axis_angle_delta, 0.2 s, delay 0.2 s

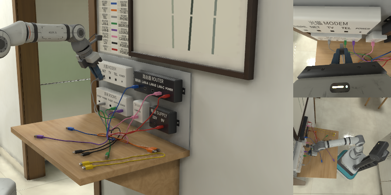R 440 506 226, 36 37 -86, 72 -69 0, 14. Base. Camera 754 -1305 564, -6 97 -23, 100 6 0

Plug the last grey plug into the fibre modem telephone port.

position: 3.1 1.3 -1.1; rotation: 0.03 -0.06 -1.00 7.5; gripper: 0.0
base: 0.0 0.0 0.0
